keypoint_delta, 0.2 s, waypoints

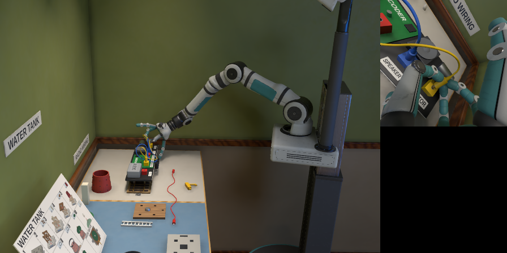R -222 801 2036, -84 51 -21, -18 10 98, 10, tips 0 -13 131, 110 -36 130, 7 11 131, -7 11 130, -110 -36 130. Base. Camera 902, 1 33 94, 100 -3 0

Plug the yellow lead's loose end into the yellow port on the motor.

R502502500498501510502499490t500506495i501500499m497495496r503495496l499499499
